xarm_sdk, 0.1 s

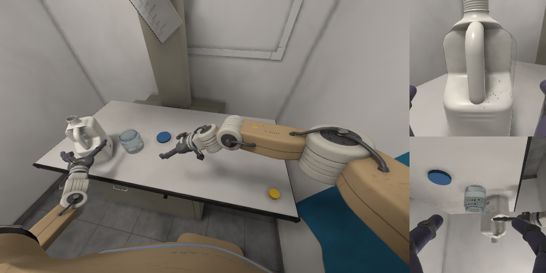R 423 229 1029, 24 75 -62, -95 31 0, 92, tips 0 -55 146, 0 54 147. L 395 676 952, 80 60 -5, 60 -80 0, 126, tips 0 87 138, 0 -87 138. Camera 94 19 1473, 67 13 -73, 19 -98 0
right.set_servo_cartesian([422.8, 228.6, 1029.3, 179.8, 52.0, -107.9])
right.set_gripper_position(619)
right.move_thumb(0.0, -54.7, 146.3)
right.move_index(0.0, 53.8, 146.5)
left.set_servo_cartesian([394.5, 676.1, 952.4, -175.1, -87.2, 32.2])
left.set_gripper_position(850)
left.move_thumb(0.0, 87.3, 138.1)
left.move_index(0.0, -86.8, 138.3)

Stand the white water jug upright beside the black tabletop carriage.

right.set_servo_cartesian([422.9, 228.7, 1029.4, 179.8, 52.0, -108.0])
right.set_gripper_position(622)
right.move_thumb(0.0, -54.9, 146.3)
right.move_index(0.0, 53.6, 146.5)
left.set_servo_cartesian([372.5, 660.0, 957.6, -175.0, -87.1, 32.2])
left.move_thumb(0.0, 88.1, 138.5)
left.move_index(0.0, -87.5, 138.4)
